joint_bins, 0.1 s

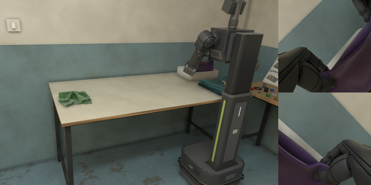R joints 1 35 -5 122 17 -62 24, 513 -278 170, 32 0 -95, 95 0 32, 5, tips 15 25 105, 19 43 106, 1 42 107, -11 39 102, -23 40 92. L joints 28 -1 -53 100 -14 -73 41, 512 -108 169, 33 -9 -94, -90 27 -34, 6, tips 15 -23 104, 18 -43 106, 1 -41 107, -11 -40 103, -23 -40 92. Torso joints 781. Base. Camera -1201 1370 658, 83 -43 -36, -44 -90 6

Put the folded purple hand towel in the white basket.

134 127 125 121 129 127 126 0 128 128 128 128 128 128 128 128 128 128 128 128 128 128 128 134 128 125 120 132 128 133 1 128 128 128 128 128 128 128 128 128 128 128 128 128 128 128 128 128 128 128
